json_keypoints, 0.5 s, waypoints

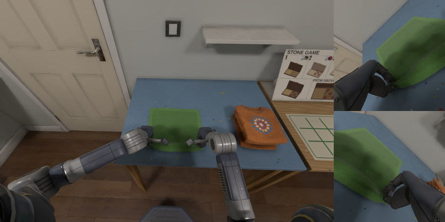R 448 -152 819, -2 0 -100, 100 6 -2, 1, tips 16 31 125, 26 47 125, 8 47 125, -10 41 57, -22 41 51. L 446 101 818, -2 0 -100, -100 5 2, 2, tips 15 -32 125, 24 -48 125, 7 -50 125, -10 -42 56, -22 -42 51. Base. Camera 108 3 1460, 64 2 -76, 4 -100 0
{"right": {"points": [450.0, -152.5, 938.8, 437.8, -152.6, 819.0, 458.6, -151.4, 818.7], "thumb": [16.4, 31.2, 124.7], "index": [25.8, 46.9, 124.6], "middle": [7.6, 47.3, 125.5], "ring": [-10.3, 41.3, 56.6], "little": [-21.8, 41.4, 51.3]}, "left": {"points": [448.0, 100.8, 938.3, 435.2, 101.7, 818.5, 456.9, 100.6, 818.1], "thumb": [14.6, -32.1, 124.9], "index": [23.9, -48.3, 125.0], "middle": [6.9, -49.5, 124.8], "ring": [-10.5, -42.5, 55.9], "little": [-22.0, -42.0, 50.9]}, "base": [0.0, 0.0, 0.000]}

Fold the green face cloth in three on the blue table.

{"right": {"points": [484.0, -151.3, 969.7, 451.4, -153.5, 853.8, 470.9, -152.3, 850.0], "thumb": [17.5, 56.8, 115.3], "index": [20.4, 37.8, 120.1], "middle": [4.5, 36.2, 118.8], "ring": [-9.7, 42.9, 55.9], "little": [-21.4, 41.5, 51.2]}, "left": {"points": [483.7, 101.4, 969.0, 450.7, 103.2, 853.2, 470.3, 102.3, 849.3], "thumb": [16.6, -52.7, 118.2], "index": [21.2, -40.5, 121.8], "middle": [5.6, -42.2, 120.6], "ring": [-10.3, -42.6, 55.8], "little": [-21.6, -42.0, 50.8]}, "base": [0.0, -0.1, 0.000]}
